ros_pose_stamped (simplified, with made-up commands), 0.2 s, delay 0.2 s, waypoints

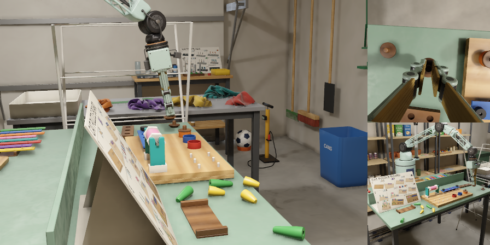R 1047 258 100, 17 -1 -99, -9 -100 -1, 13. Base. Camera 782 -1412 396, 18 96 -20, 98 -19 -2
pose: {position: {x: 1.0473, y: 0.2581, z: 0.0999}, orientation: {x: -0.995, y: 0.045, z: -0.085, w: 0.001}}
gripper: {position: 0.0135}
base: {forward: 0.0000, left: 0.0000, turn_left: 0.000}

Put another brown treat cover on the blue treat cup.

pose: {position: {x: 1.0005, y: 0.1756, z: 0.1099}, orientation: {x: -0.993, y: 0.093, z: -0.069, w: -0.003}}
gripper: {position: 0.0000}
